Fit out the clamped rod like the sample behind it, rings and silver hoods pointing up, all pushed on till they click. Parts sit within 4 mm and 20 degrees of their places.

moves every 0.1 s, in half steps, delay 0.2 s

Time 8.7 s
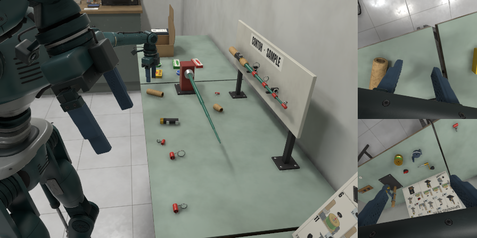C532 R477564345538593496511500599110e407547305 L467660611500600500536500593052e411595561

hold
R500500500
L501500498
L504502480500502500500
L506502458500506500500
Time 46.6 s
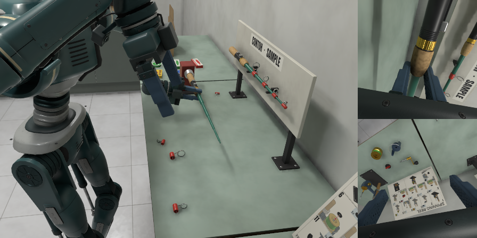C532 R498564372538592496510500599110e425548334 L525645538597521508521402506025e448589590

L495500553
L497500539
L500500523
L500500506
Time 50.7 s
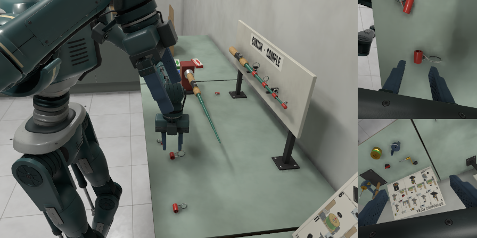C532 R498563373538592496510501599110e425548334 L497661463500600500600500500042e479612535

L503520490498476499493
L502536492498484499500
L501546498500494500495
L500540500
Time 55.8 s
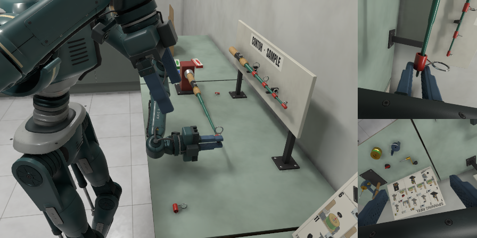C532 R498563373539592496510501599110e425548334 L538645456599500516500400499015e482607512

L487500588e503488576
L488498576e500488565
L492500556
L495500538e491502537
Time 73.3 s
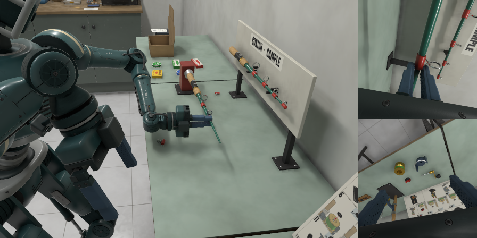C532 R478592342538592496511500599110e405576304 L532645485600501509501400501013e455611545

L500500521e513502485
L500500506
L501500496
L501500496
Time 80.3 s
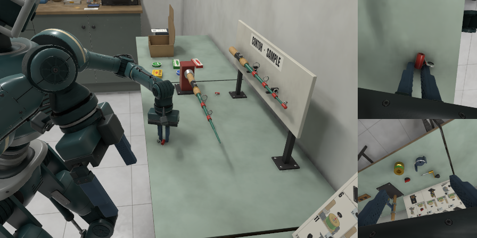C532 R478591344538592495511501599110e405576305 L488672491500600500401500516012e443620551

hold
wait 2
L500500500500500500496
L500500500500500500508
hold
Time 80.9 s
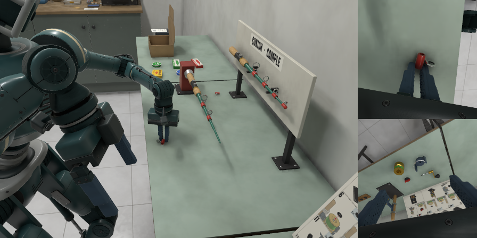C532 R478591344538592495511501599110e405576305 L488672491500600500401500516011e443620551

hold
hold
hold
L506478495501506496490
L510460488502514492500
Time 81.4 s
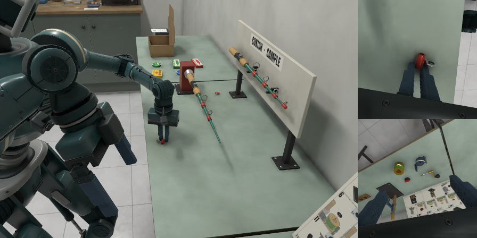C532 R478591344538592495511501599110e405576305 L488672491500600500401500516011e443620551

L517466476504528485500
L524482467506542479500
L525492464509546478500
L528494462511546476500
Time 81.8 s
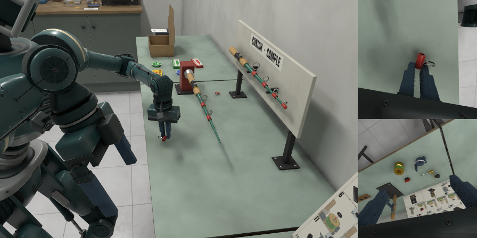C532 R478591344538592495511501599110e405576305 L491666487509600502405508532010e446619550

L528494462513546477500
L528492462515546477500e525496478
L525490464517544476500
L525490464519544476500
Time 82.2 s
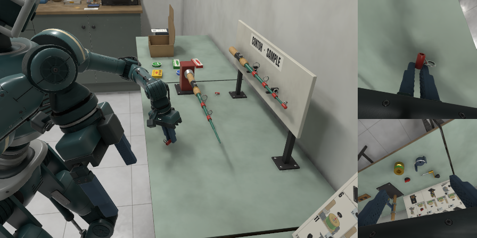C532 R478591344538592495511501599110e405576305 L497664479527596504425518563010e450620545

L528492462523542478500
L528492462525542478500
L527490464525540478500
L525490464527540479500
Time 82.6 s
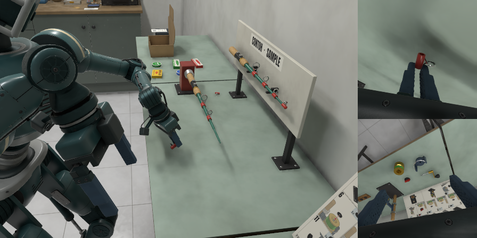C532 R478591344538592495511501599110e405576305 L503662471545589508453516587010e456619539

L526490462529540479500
L526490462531538480500e529488465
L525490464533534478500e530484463
L525488464535534479500
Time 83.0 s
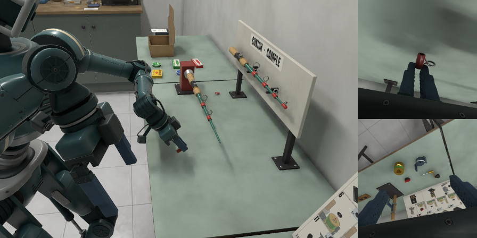C532 R478591344538592495511501599110e405576305 L508660463561579509483501599010e461619533

L523488463537534481500
L525490464539530482500
L525488464539528480500
L527486466541528481500
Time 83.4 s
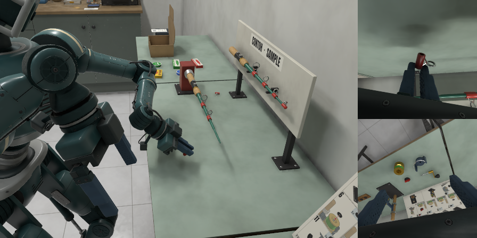C532 R478591344538592495511501599110e405576305 L514658455575566512507475596010e467616524

L530486469543526481500
L531486472543524481500e521476458
L533482474543522481500e520470460
L535480479545520482500
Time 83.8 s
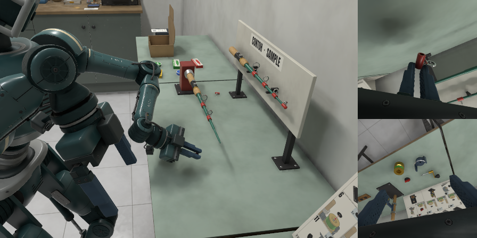C532 R478591344538592495511501599110e405576305 L520655448586550514519444580010e472613514

L537480481547518482500
L539480480547516480500
L539480480547514480500
L537480481549512483500e509478455
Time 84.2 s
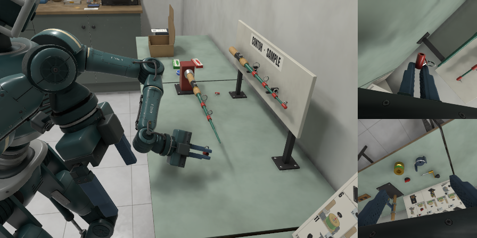C532 R478591344538592495511501599110e405576305 L528651443593532515520417553010e476607506

L536480483549508483500e508476452
L533480487544506484500
L523486500532504489500
L511492514521502493500
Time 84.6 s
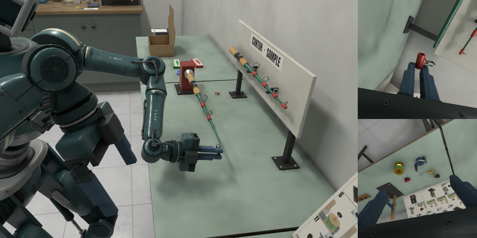C532 R478591344539592495511501599110e405576305 L537647439598513516511402518010e478602496

L504496514509502496500
hold
hold
hold
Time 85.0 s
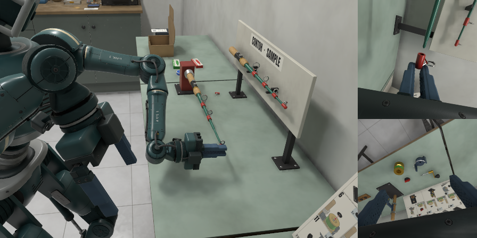C532 R478591344538592495511501599110e405576305 L539645441599507515506400504010e478600495

L498500508502500494500
L495500517503500490500
L495502524503500490500
L497500526502500492500
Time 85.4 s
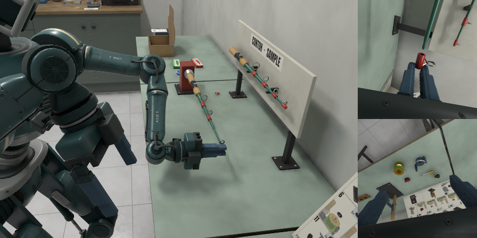C532 R478591344538592495511501599110e405576305 L539645442599504515504400503010e478601495

L496500534
L498500543501494498500
L500500544
L504502543
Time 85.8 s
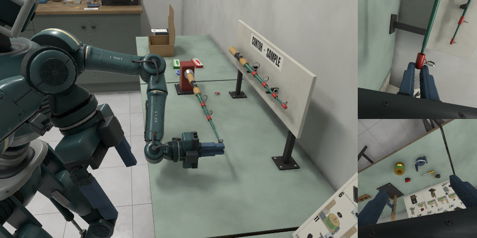C532 R478591343538592496511500599110e405576304 L537645443599500510500400502011e478601498

hold
hold
L507502527e501500490
L506502514
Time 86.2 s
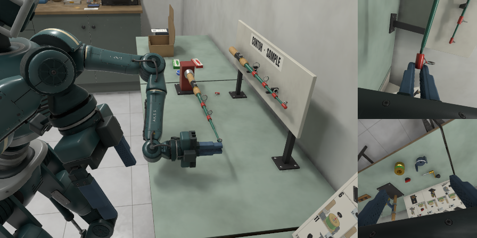C532 R478591343539592496511500599110e405576304 L536645444600499509499400502011e478601499

L504500501
L503500490502490501500
L503500488501490502500
L505500491499488502500
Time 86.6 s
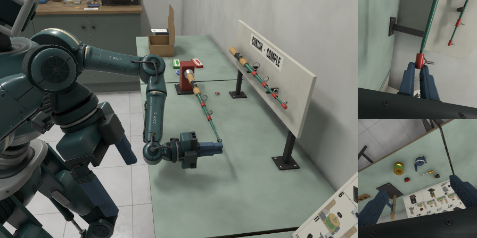C532 R478591344538592495510501599110e405576305 L537645444599499515499400502011e478601496

L506502500499486504500
L504502501501486504500
L504500501501486502500
L504500499502486501500
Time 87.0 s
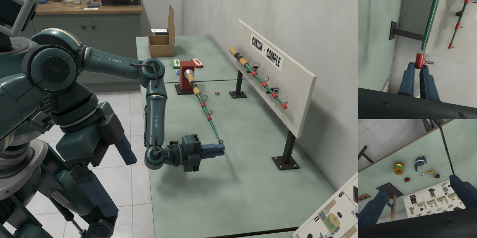C532 R478591344538592495511501599110e405576305 L538645442597501524501400501011e478603492

L506502502501486502500
L506502502501486502500
L504500501502484501500
L504500501502484499500
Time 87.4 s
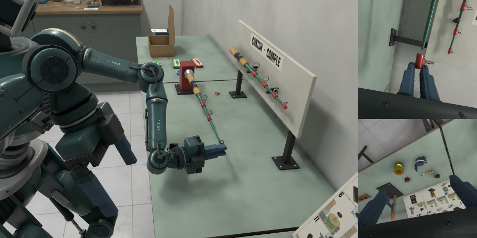C532 R478591344538592495511501599110e405576305 L539645442594503534503400500011e477605487

L504500501501486498500
L504500501502486499500
L504500499502486499500
L504500499502488499500
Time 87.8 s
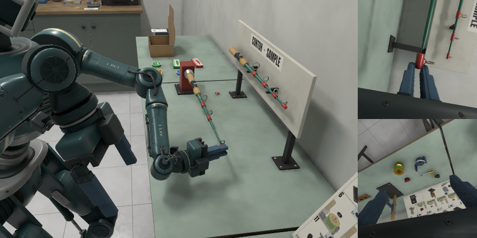C532 R478591344538592495511501599110e405576305 L540645443589501545502400499011e476607482

L502500501
L500500500500498500500
hold
hold
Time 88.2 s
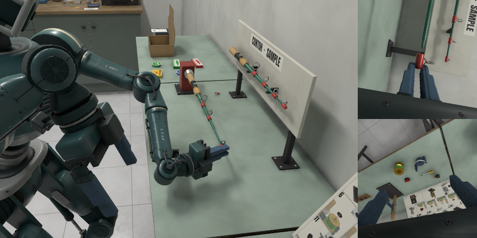C532 R478591344538592495511501599110e405576305 L540645443586500551501400498011e475609477

L497500503500504500500
L494500507500508500500e508488517
L495500511501508498500
L497498512
L499498512500502500500
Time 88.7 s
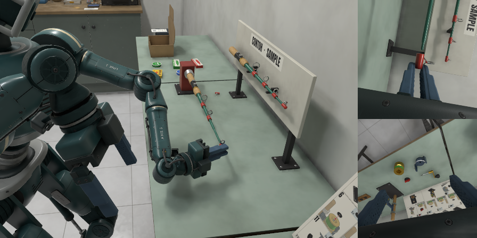C532 R478591344538592495511501599110e405576305 L540645443587500549501400498011e475608479

L499500512
hold
L499500504
L500500500
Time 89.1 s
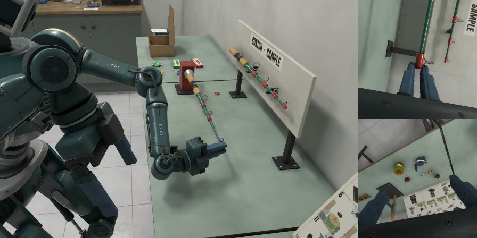C532 R478591344538592495511501599110e405576305 L539645446588500547501400498011e476607483

hold
L500500500
L498500508
L497500516
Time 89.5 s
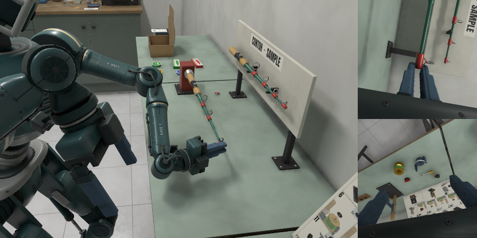C532 R478591344538592495511501599110e405576305 L539645446588500547501400498011e476607483

L498500520
L499500518
hold
L499500502
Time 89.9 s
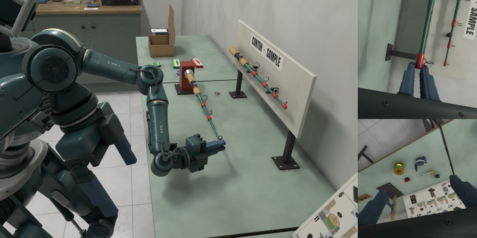C532 R478591344538592495511501599110e405576305 L538645449588500547501400498011e477606486

hold
hold
L496500528
L492500556
L490500570e506482560
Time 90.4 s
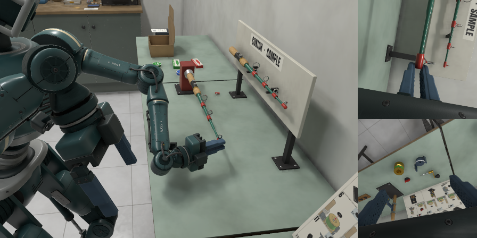C532 R478591344538592495511501599110e405576305 L538645450588500547501400498011e477606487

L491500568
L493500554
L495498540
L495500540
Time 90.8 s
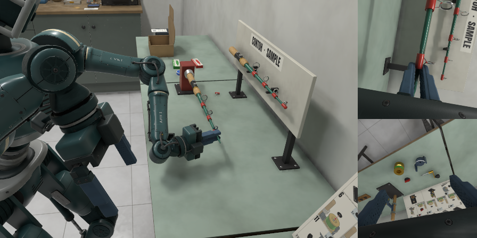C532 R478591344538592495511501599110e405576305 L536645465589500546501400498011e478603499

L494500548
L494500550
hold
hold
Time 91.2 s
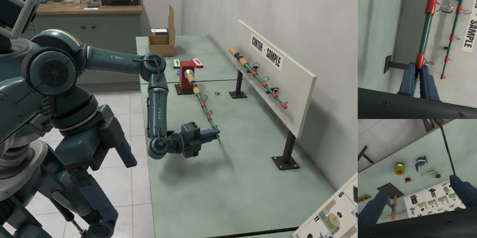C532 R478592342538592496511500599110e405576304 L536645465591500541501400499011e478602504

L498500535
L500500521
L500500506
L501500496
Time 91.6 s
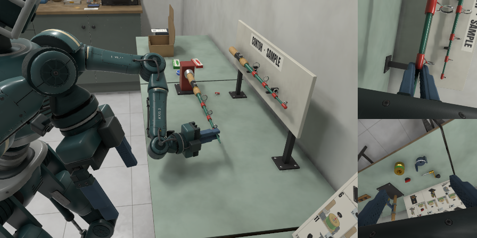C532 R478591343538592496511500599110e405576305 L536645465591500542501400498011e477602504

L501500496
hold
hold
hold
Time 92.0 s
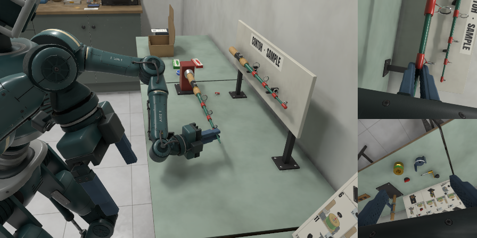C532 R478591344538592495510501599110e405576305 L536645465588500547501400498011e477604501

L502500494500500500515
hold
hold
hold
